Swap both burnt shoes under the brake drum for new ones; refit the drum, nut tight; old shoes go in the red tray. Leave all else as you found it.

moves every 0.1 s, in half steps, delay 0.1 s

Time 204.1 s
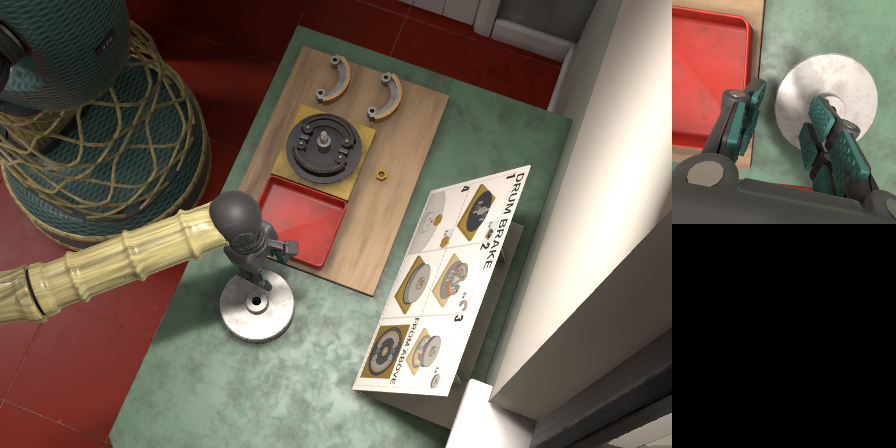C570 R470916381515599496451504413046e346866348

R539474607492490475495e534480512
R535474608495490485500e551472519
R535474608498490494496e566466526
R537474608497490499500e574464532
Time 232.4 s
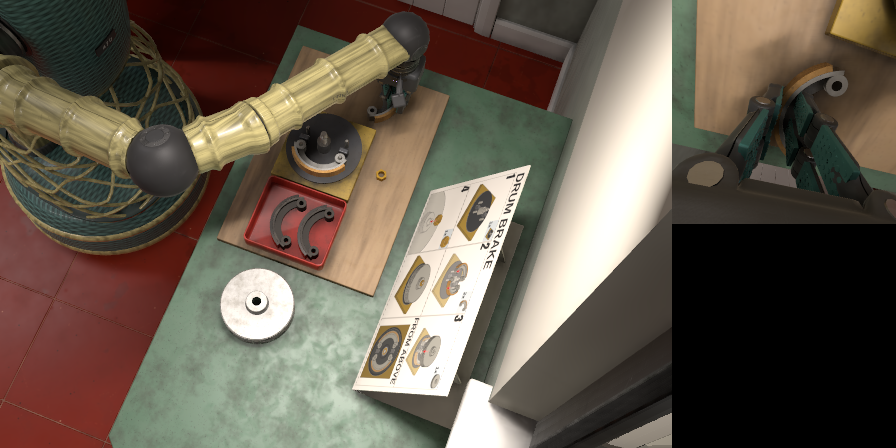C570 R531928473500600500407500536015e431855406

R496444499500466500500e493486498
R490446497498450501500e493494492
R482454489498436501500e487496481
R467464484500428500500e479498469
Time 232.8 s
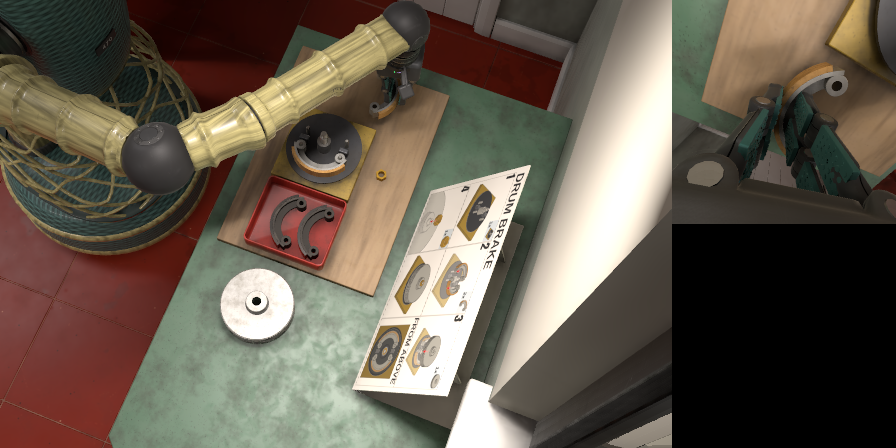C570 R530917472500600500401500513015e430853405

R454472478501426502500e468500456
R443476471501426502500e461502448
R431480466500428500500e454504440
R424482465500432500500e449506437
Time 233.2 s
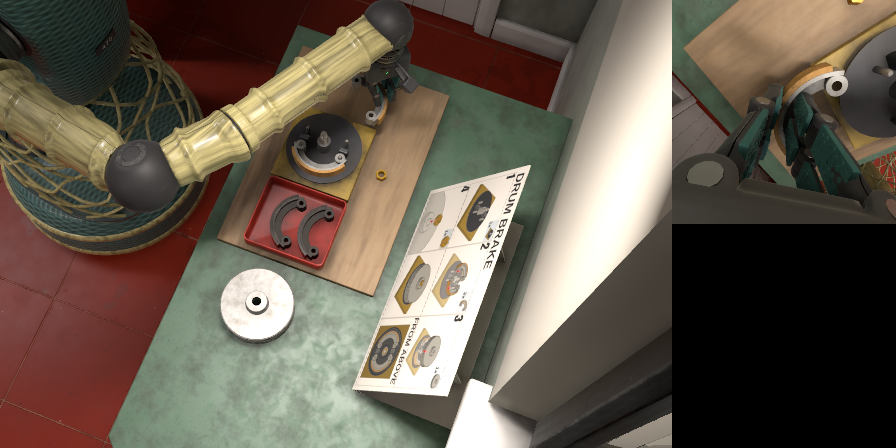C570 R521911468500600500409500459015e423852396

R426484462499436503500e448506440
R431488466499438503500e452510447
R447496474499440503500e465514459
R463504483501446502500e477518470
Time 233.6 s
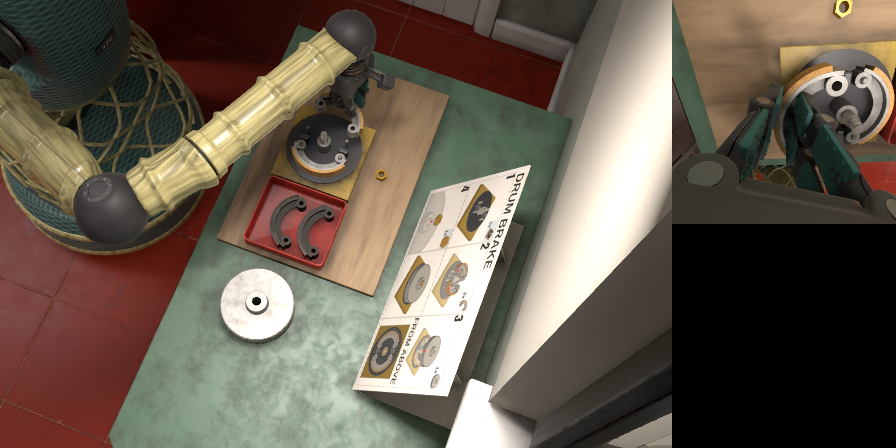C570 R505907460501600500440500420015e412854383

R480512492501466502500
R493518498501486502500
R500514500
hold
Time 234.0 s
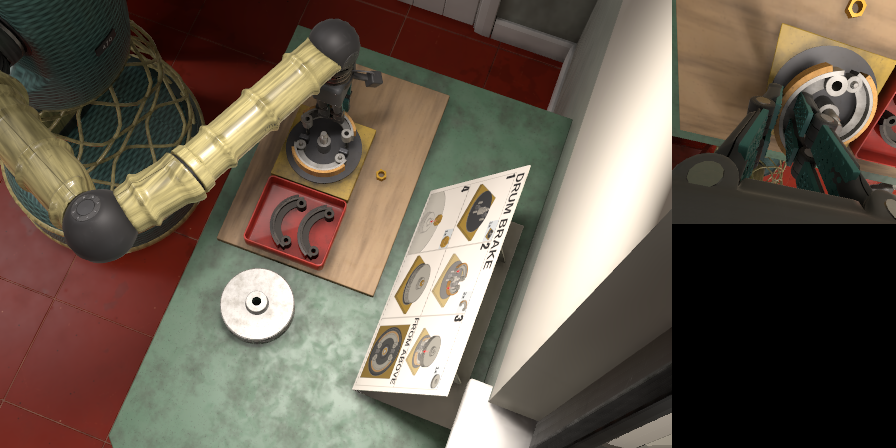C570 R500910457500600500464500407015e408857379

hold
hold
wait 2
R499500503498498501500
R499502503498496501500
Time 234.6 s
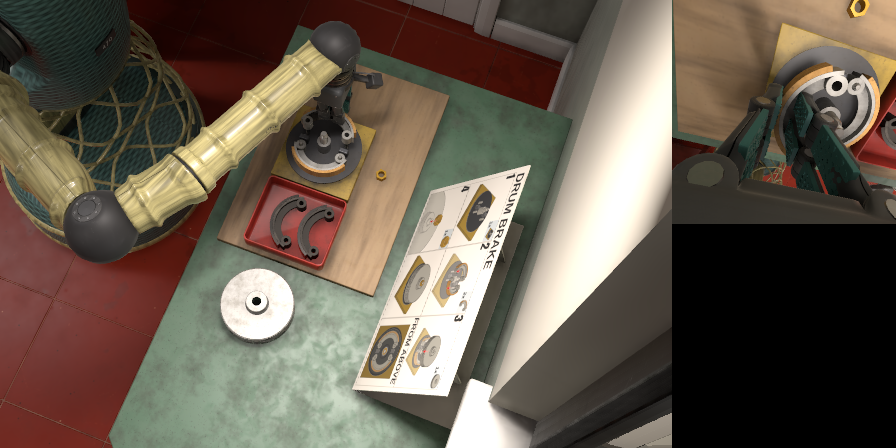C570 R500910457500600500464500407015e408857379

R499506503
R498508501
R500510500
R500510500
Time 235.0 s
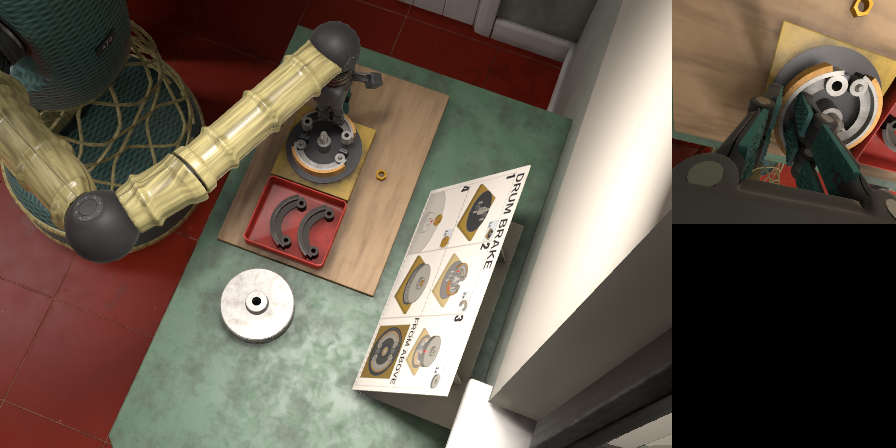C570 R500912458500600500465499406015e409857379

R501508502
R500508500
R500508500
R500508500e501512496
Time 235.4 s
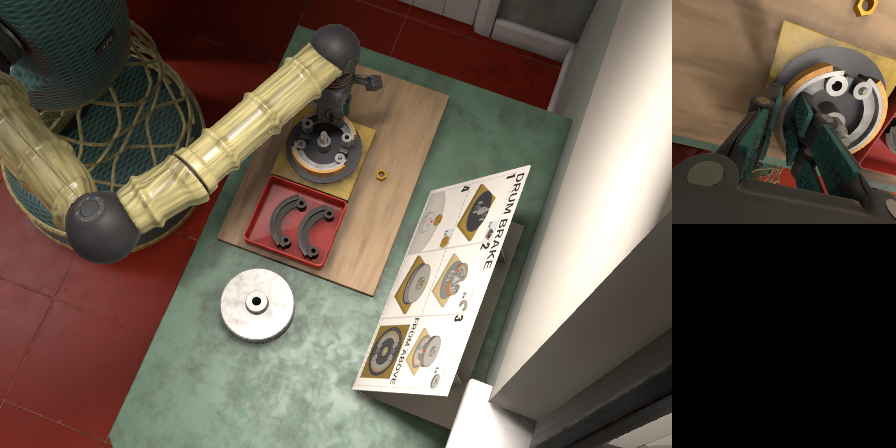C570 R500914458500600500466499406015e409858379

R500508500
R500510500
R501510502
R499510503
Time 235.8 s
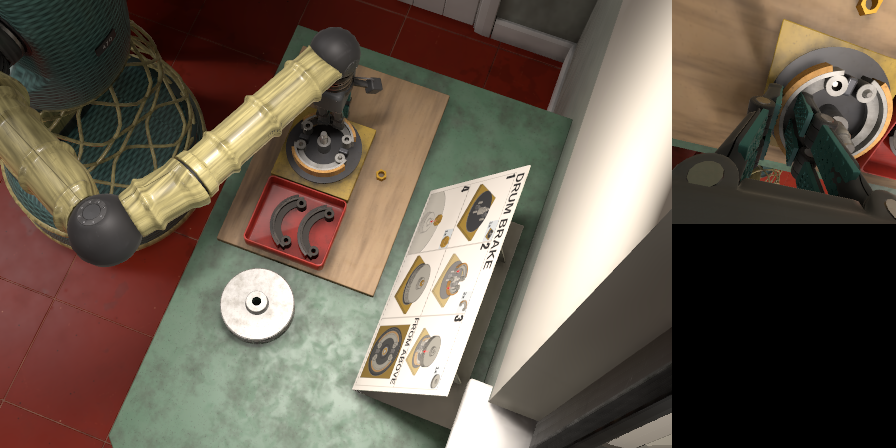C570 R500916458500600500465500406015e409860378

R498510501
R500508500
R501508502
R501508502
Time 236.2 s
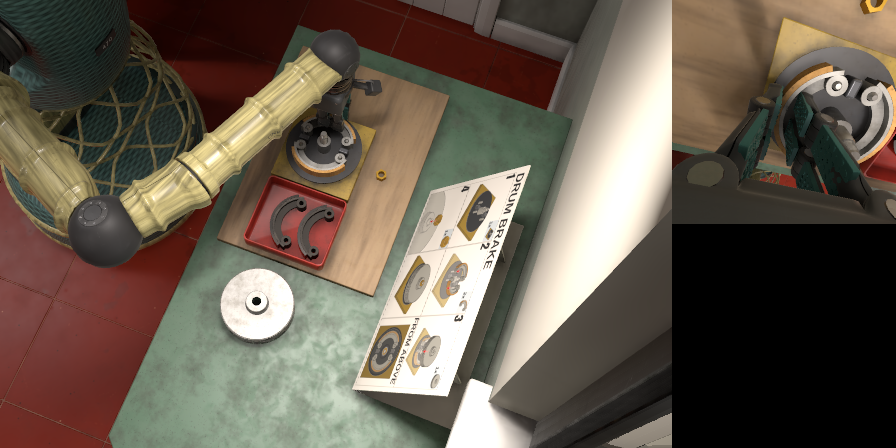C570 R500918458500600500465499406015e409861378

hold
R500506500
hold
hold
R500500500
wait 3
R500500500500500500516
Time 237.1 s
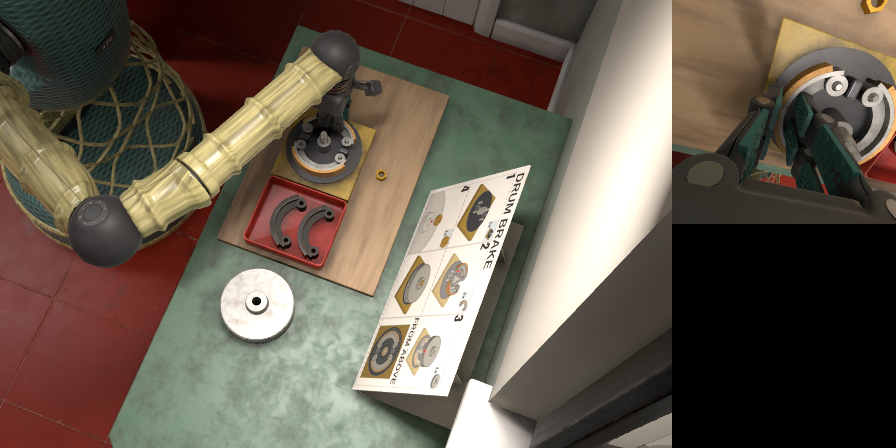C570 R500919457500600500465500406015e409861378

hold
hold
hold
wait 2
R501484502
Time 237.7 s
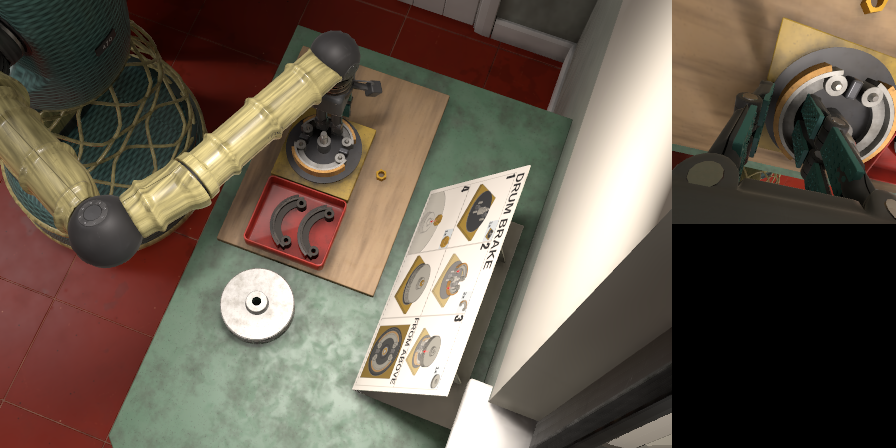C570 R500919457500600500465500406031e409861378

R499464503499500498500
R497436497496500493500e486466503
R492418484491500486505e473458496
R481432450488500483500e447460476
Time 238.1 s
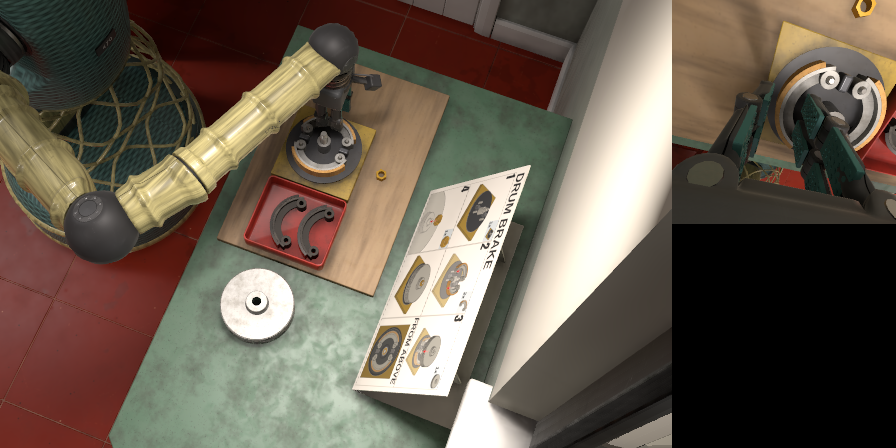C570 R500911457502600498465499406031e408856379

R467462416485500480505e423474454
R459488400485500480500e412494441
R456502397486500484503e410504440
R457510399488500485500e408512443
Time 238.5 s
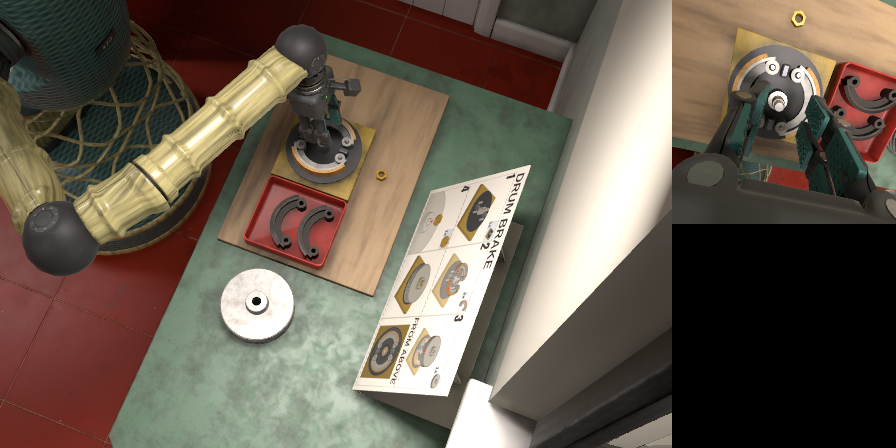C570 R493902441516598488465494407039e393851370

R459510398489500487503e407518445
R456510397490500491500e409522451
R457512399494500494504e410526455
R457512399e412526460
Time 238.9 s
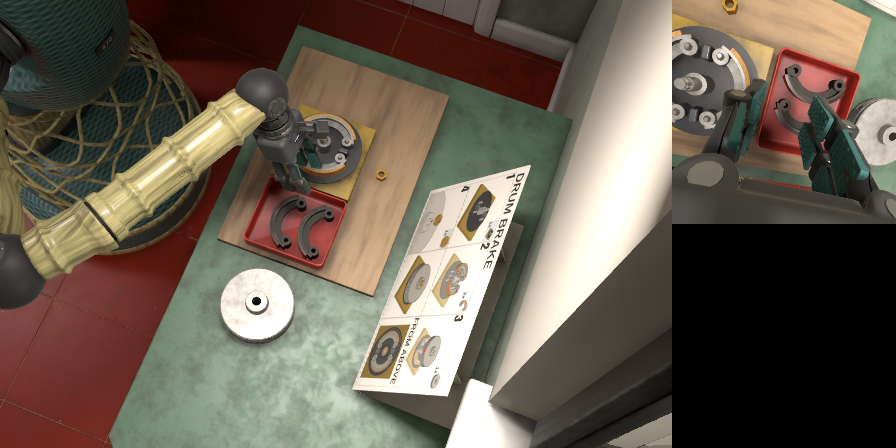C570 R484904419526595481464491407045e373855358

R456510397e414528466
R457510399500502500500e416530470
R457512399500502500504e419530475
R457512399e421528479
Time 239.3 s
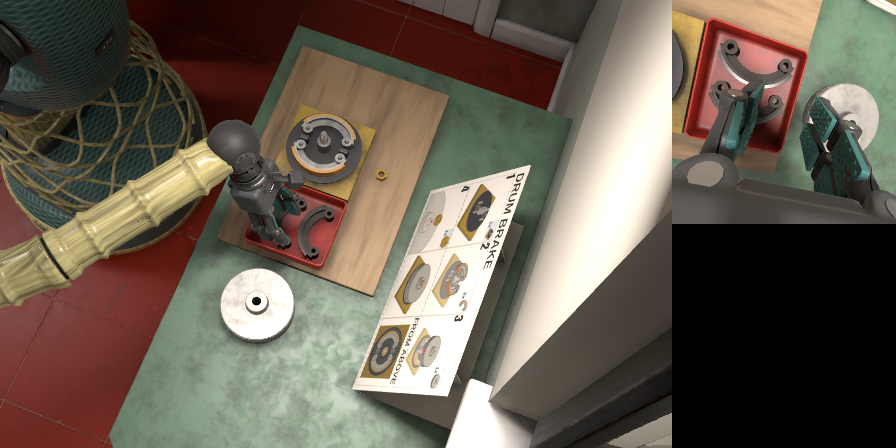C570 R476906399527594480464490407049e353861350

R458512402e428530482
R468520414501500504500e444530485
R478530429506500511500
R490540453518500528500
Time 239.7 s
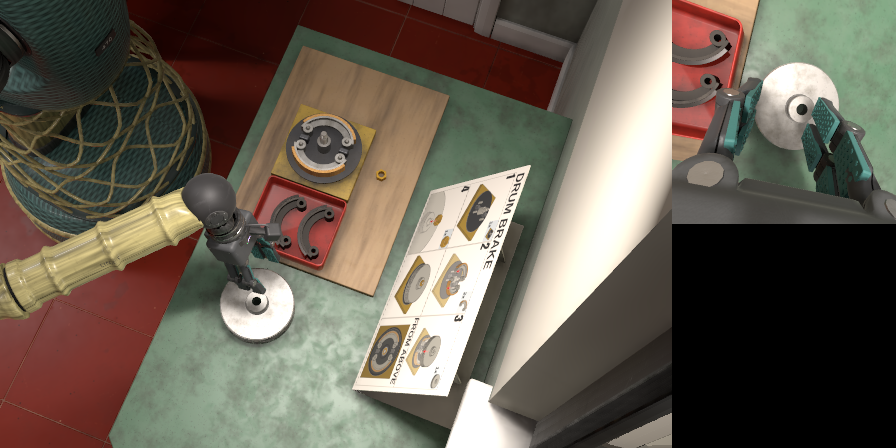C570 R466910375527594481464491407053e338868346

R500540475529500543500
R508530491525500536500e559506505
R506520498515500520500
R500508500
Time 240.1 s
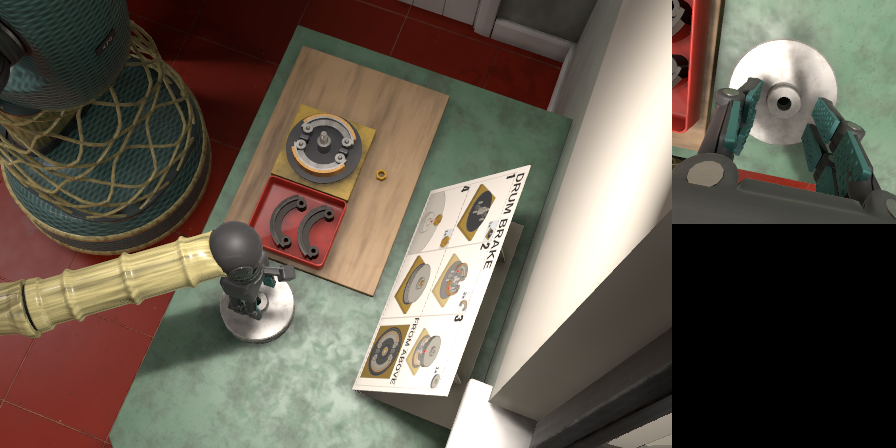C570 R465918368504600497465499406053e344870346

R500502500501502502500
hold
hold
R501498502
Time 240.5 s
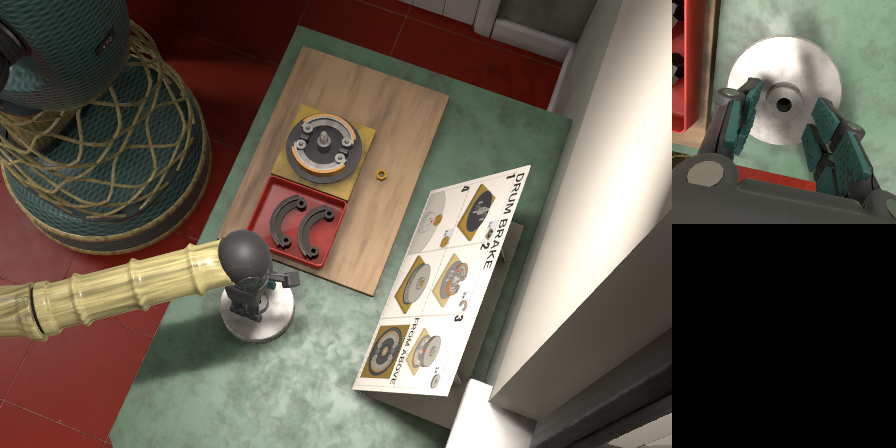C570 R465919368500600500465500406053e346870346

hold
R501498504
hold
hold
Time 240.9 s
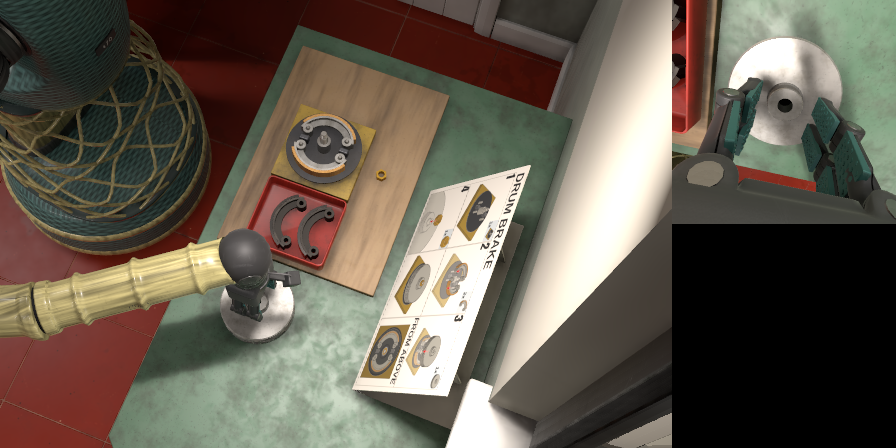C570 R465919368500600500465500406053e346870346

hold
R500514500
R500530500
R500534500
R500526500
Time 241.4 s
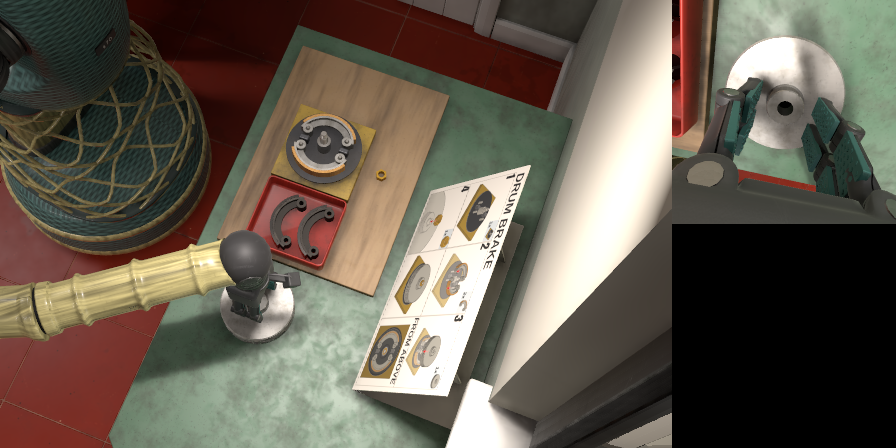C570 R465922368500600500465500406053e346871346

R499512503
hold
hold
R502500499500500500460
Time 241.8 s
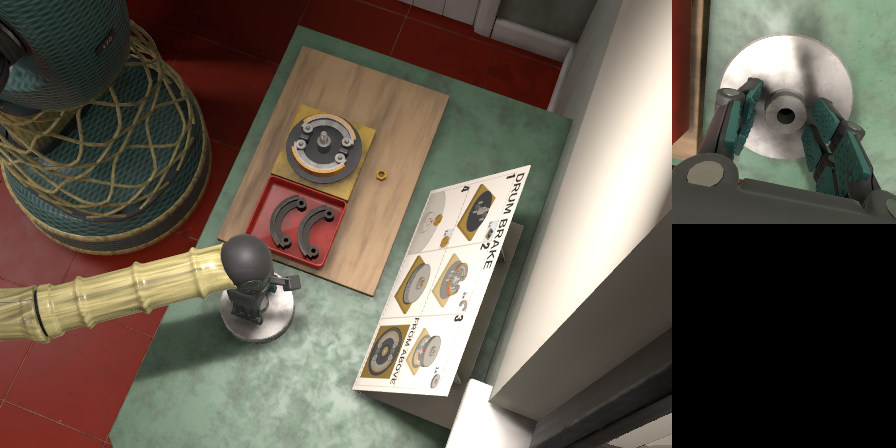C570 R465926368500600500465500406053e346872346

R500500500500500500460
R501498502500500500460
R501498502500500500462
hold
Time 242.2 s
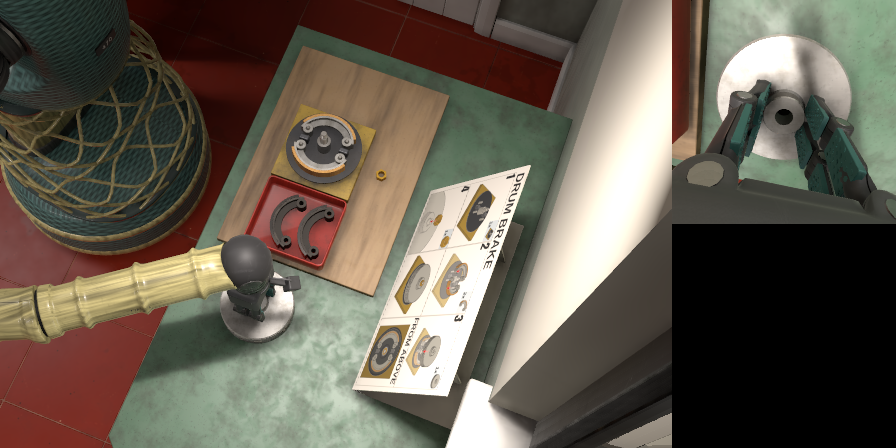C570 R465926368500600500465500406038e346872346

hold
R500480500
R501458504e503490503
R507432521e511478507
R514420542e525466512
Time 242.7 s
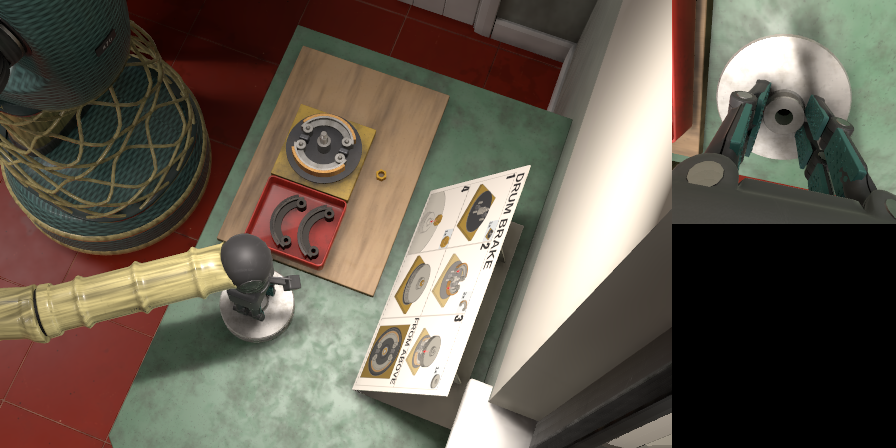C570 R465922368500600500465500406038e346871346

R525428567e544464517
R535446590e553466520
R538462599e563470523
R539466603
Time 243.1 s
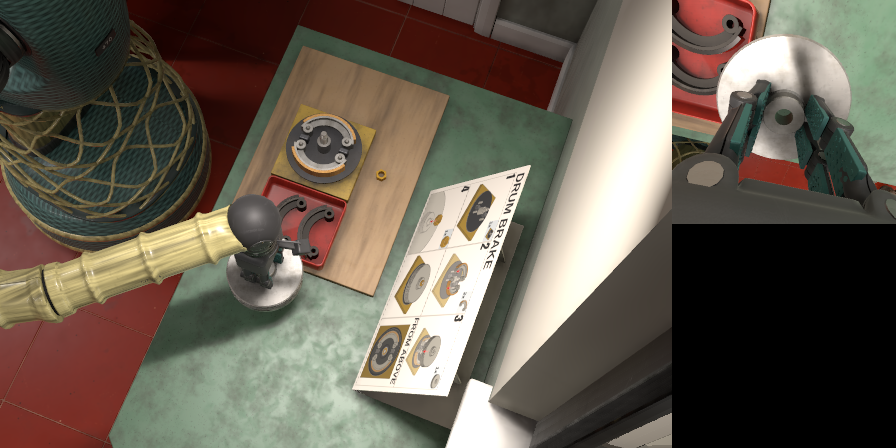C570 R470908381500600500465500406038e355864349

R539466603
R539464603e569468534
R539466603e569474535
R539468601e571472539
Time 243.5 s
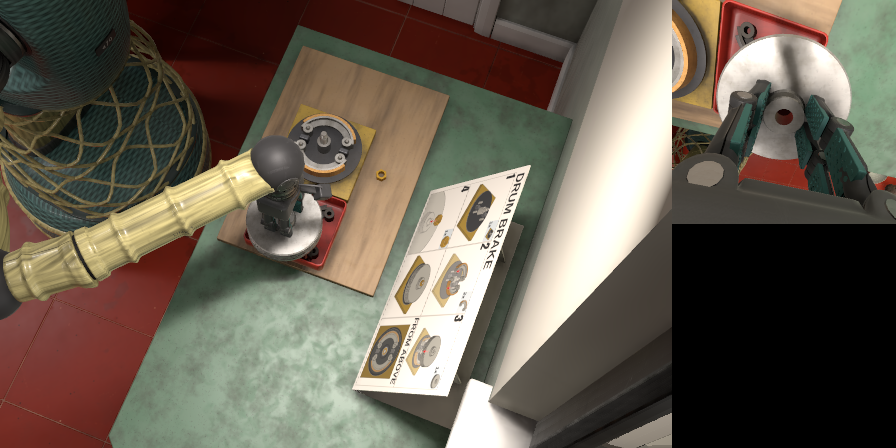C570 R479901404500600500465500406038e369857356

R539466601e570468544
R539464603e569468548
R539470603e568470551
R538478599e566474551
